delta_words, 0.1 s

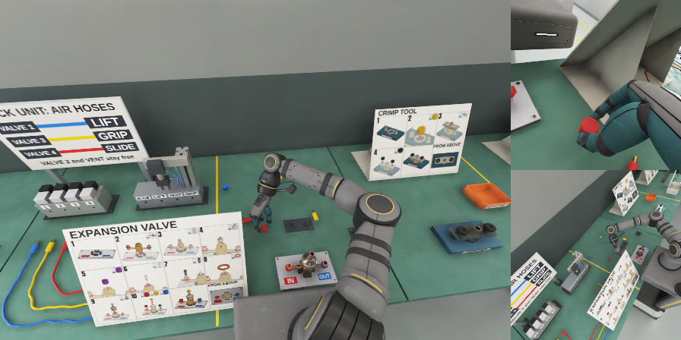R 30 662 369, 24 91 -33, -81 1 -58, 9, tips 13 25 104, 13 55 105, 5 38 54. Base. Camera 740, 0 72 69, 100 0 0

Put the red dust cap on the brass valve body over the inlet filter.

R left 11 down 7 near 19 ccw 2 close 9t501506499i501495498m500500500 B500500500
